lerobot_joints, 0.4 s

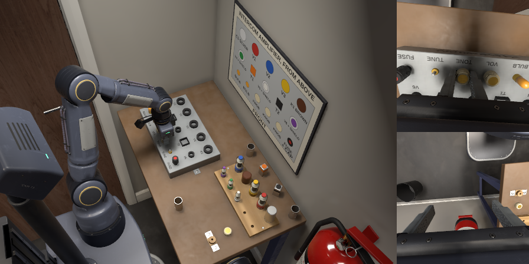R joints -19 -7 -18 107 -22 80 4, 329 -300 222, 0 0 -100, -3 100 0, 110. L joints 6 13 -17 112 -20 50 -8, 371 363 66, 0 0 -100, -3 100 0, 26. Torso joints 494. Camera 166 -464 1224, 23 56 -80, 92 -39 0
{"right_j1.pos": -19.5, "right_j2.pos": -7.1, "right_j3.pos": -18.2, "right_j4.pos": 107.3, "right_j5.pos": -22.4, "right_j6.pos": 80.4, "right_j7.pos": 3.7, "right_grip.pos": 100, "left_j1.pos": 6.0, "left_j2.pos": 13.1, "left_j3.pos": -16.6, "left_j4.pos": 111.8, "left_j5.pos": -19.8, "left_j6.pos": 49.7, "left_j7.pos": -8.3, "left_grip.pos": 23, "t1.pos": 494.4}

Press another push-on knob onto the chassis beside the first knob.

{"right_j1.pos": -19.5, "right_j2.pos": -7.1, "right_j3.pos": -18.2, "right_j4.pos": 107.3, "right_j5.pos": -22.4, "right_j6.pos": 80.3, "right_j7.pos": 3.7, "right_grip.pos": 100, "left_j1.pos": 6.2, "left_j2.pos": 12.9, "left_j3.pos": -16.6, "left_j4.pos": 111.9, "left_j5.pos": -19.5, "left_j6.pos": 49.3, "left_j7.pos": -8.7, "left_grip.pos": 35, "t1.pos": 494.6}
